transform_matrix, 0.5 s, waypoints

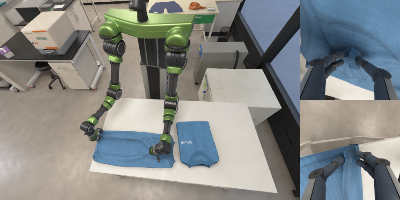R 566 -297 834, -40 -11 -91, -88 -23 42, 27, tips 0 -23 146, 12 21 147, -12 22 147. L 534 215 837, -25 -7 -97, 56 -82 -9, 28, tips 0 23 146, 12 -22 146, -12 -22 146. Base. Camera 775 346 1960, -50 -25 -83, -34 94 -8
right matrix: 0.255 -0.878 -0.404 0.566 -0.967 -0.231 -0.108 -0.297 0.001 0.418 -0.908 0.834; gripper: 0.027; thumb: 0.000 -0.023 0.146; index: 0.012 0.021 0.147; middle: -0.012 0.022 0.147
left matrix: 0.789 0.561 -0.252 0.534 0.564 -0.823 -0.067 0.215 -0.245 -0.089 -0.965 0.837; gripper: 0.028; thumb: 0.000 0.023 0.146; index: 0.012 -0.022 0.146; middle: -0.012 -0.022 0.146
base: 0.000 0.000 0.000

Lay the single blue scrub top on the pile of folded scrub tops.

right matrix: 0.255 -0.878 -0.405 0.568 -0.967 -0.231 -0.107 -0.296 0.001 0.419 -0.908 0.837; gripper: 0.026; middle: -0.012 0.021 0.147
left matrix: 0.789 0.561 -0.251 0.536 0.564 -0.823 -0.067 0.215 -0.244 -0.089 -0.966 0.838; gripper: 0.027; thumb: 0.000 0.022 0.146; index: 0.012 -0.022 0.147; middle: -0.012 -0.021 0.146
